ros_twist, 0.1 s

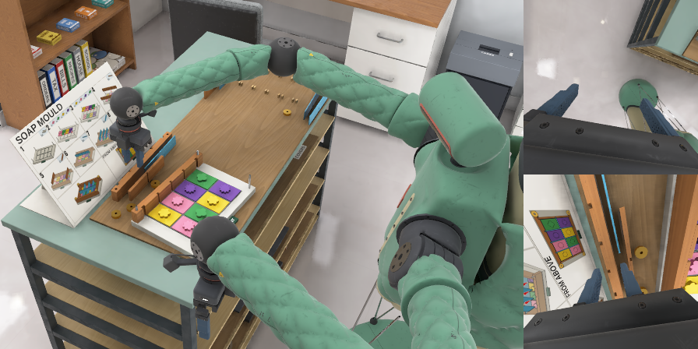R 933 1 84, 0 0 -100, -99 12 0, 34. L 467 509 263, 0 0 -100, 0 -100 0, 110. Base. Camera 202 1159 1289, 20 -70 -68, -95 -32 5

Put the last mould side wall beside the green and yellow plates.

right_twist: {linear: {x: 0.000, y: 0.000, z: 0.000}, angular: {x: 0.00, y: 0.00, z: 0.00}}
right_gripper: {position: 0.034}
left_twist: {linear: {x: 0.000, y: 0.000, z: 0.000}, angular: {x: 0.00, y: 0.00, z: 0.00}}
left_gripper: {position: 0.110}
cmd_vel: {linear: {x: 0.000, y: 0.000}, angular: {z: 0.00}}
